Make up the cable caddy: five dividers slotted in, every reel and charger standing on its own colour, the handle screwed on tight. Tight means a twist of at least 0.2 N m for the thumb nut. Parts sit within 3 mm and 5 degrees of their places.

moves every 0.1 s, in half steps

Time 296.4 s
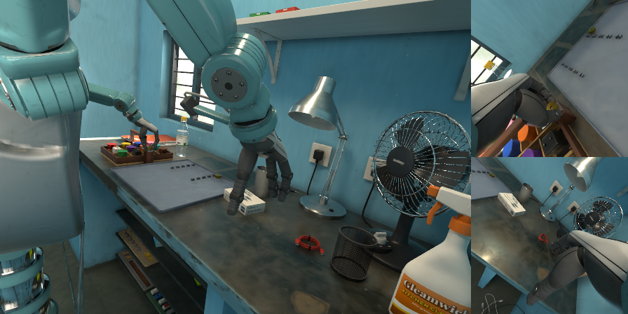C515 R517542346500600500571500571096t515488623i521606624m504606625e451449306 L410573522500600500420500440016t520467624i522435625m504436625e318513505

L498500501500538500500
L498500501500536500500
L498500501500524500500t491483494
hold
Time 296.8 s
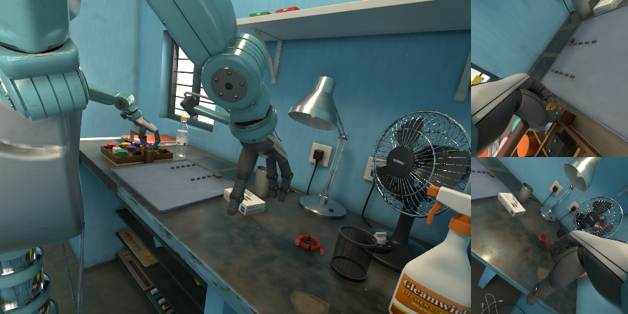C515 R517542346500600500571500571096t515488623i521606624m504606625e451449306 L410573522500600500408500460016t520466624i522436625m504436625e316512504

hold
hold
L497500503500514500500t490484494m501507497
L497500503500530500500
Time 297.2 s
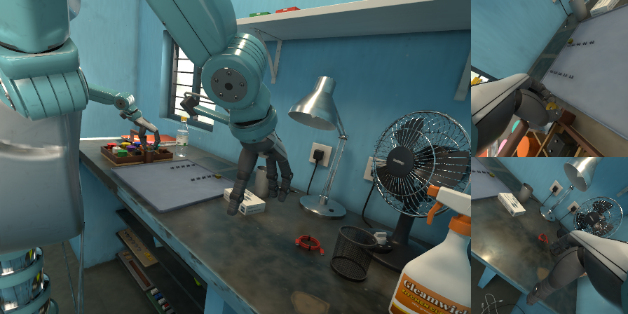C515 R517542346500600500571500571096t515488623i521606624m504606625e451449306 L410573522501600500407501464015t520466624i522437625m503435625e316512504

L497500503501536502500
L497500503501536502500t489484493m502508497
L500500504500536500500
L500500504500532500500t488484493i499511496
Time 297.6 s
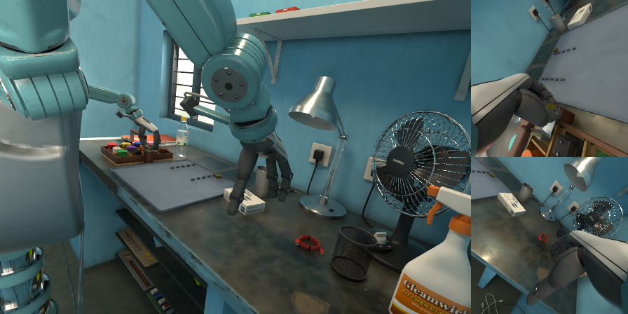C515 R517542346500600500571500571096t515488623i521606624m504606625e451449306 L410573522500600500401500489014t519466623i522439624m505434625e317512504

L497500508500520500500
Lt490485494i499506498m500510496
Li499503499m500511496
hold
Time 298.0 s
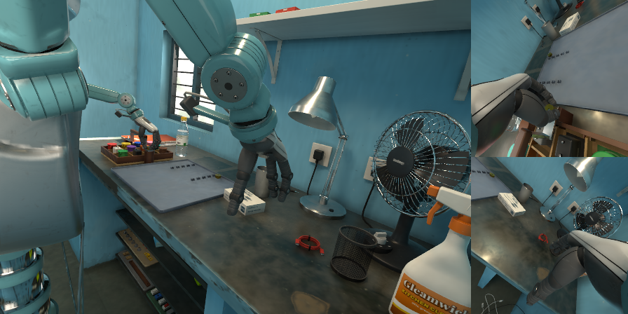C515 R517542346500600500571500571096t515488623i521606624m504606625e451449306 L410573522501600500400501498012t517465623i521442623m504433626e317513505

L501500502500500500500
hold
L499500503
Li500502499m501512495
L500500500500500500500
hold
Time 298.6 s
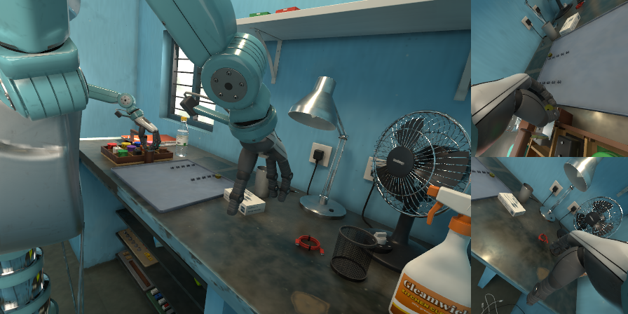C515 R517542346500600500571500571096t515488623i521606624m504606625e451449306 L410573521501600500400501497011t516465623i521443622m504433625e317513504

hold
L501500502
L500500500500500500500
hold
Lt493486495i500500501m501513495
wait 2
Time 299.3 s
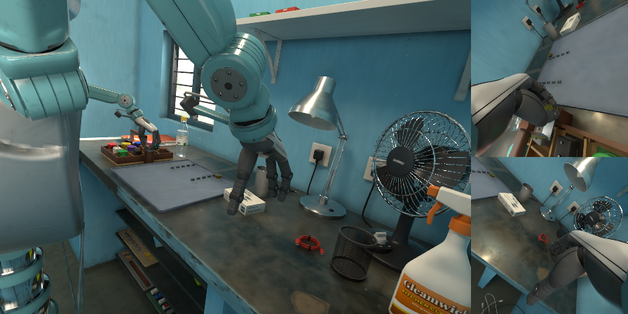C515 R517542346500600500571500571096t515488623i521606624m504606625e451449306 L410573521501600500400501497012t516465623i521443623m504432626e317513504

Lt496492497m501508497
Lt500499500m500501500
Lt500501500i500499500m500499500
Lt499502500i500498500m500499500
Lt499502500i500497500m500498500
hold
Lt499501500
Lm500500499
Lm500502500
Lm500502500
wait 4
L498502501501500502500
